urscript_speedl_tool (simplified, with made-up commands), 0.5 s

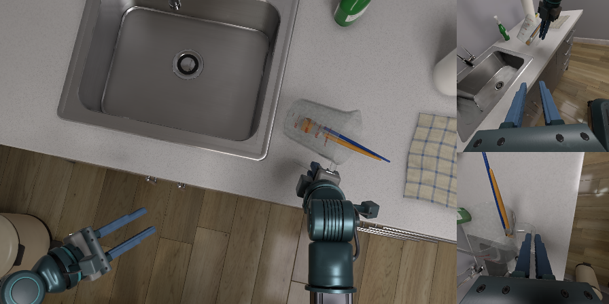R 161 1028 111, 4 91 42, -31 41 -86, 8. L -157 949 10, 68 58 45, 43 18 -89, 26. Camera 1869, -1 99 14, 100 1 0

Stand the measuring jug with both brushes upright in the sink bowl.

right: speedl(in_tool([-0.004, -0.024, -0.001, 0.09, 0.30, -0.50]), a=5)
right: rq_move(255)
left: speedl(in_tool([0.000, 0.000, 0.000, 0.00, 0.00, 0.00]), a=5)
left: rq_move(172)
